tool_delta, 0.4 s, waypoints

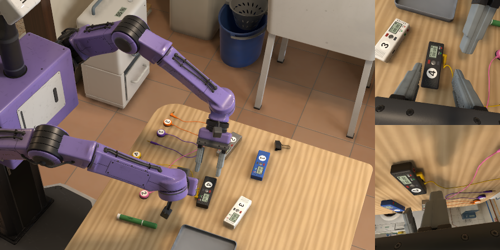R 27 1458 1124, 20 76 62, -96 3 28, 0. L 91 1457 1176, -18 76 -62, -96 0 28, 54. Camera 1530, 1 73 68, 100 -2 0

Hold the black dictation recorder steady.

R472542446500500500539 L514533436500500500500
